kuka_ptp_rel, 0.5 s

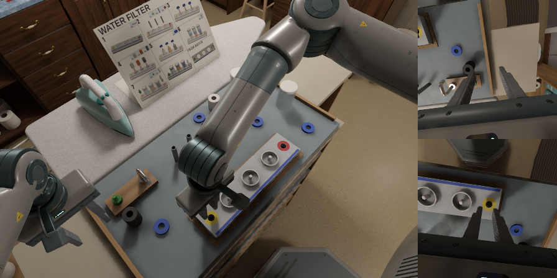R joints 99 -4 -106 98 -83 72 -80, 474 150 81, 0 0 -100, 1 100 0, 25. L joints 111 55 -111 100 -80 85 -138, 600 377 176, 0 0 -100, 0 100 0, 58. Torso joints 745. Base. Camera 304 285 738, 41 -37 -83, -70 -71 -3

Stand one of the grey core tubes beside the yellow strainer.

R: PTP_REL {A1 0.46, A2 2.75, A3 1.65, A4 -16.00, A5 4.48, A6 5.25, A7 -18.84}
R: GRIP(36.2)
L: PTP_REL {A1 -0.02, A2 0.07, A3 -0.01, A4 0.04, A5 -0.03, A6 -0.04, A7 -0.03}
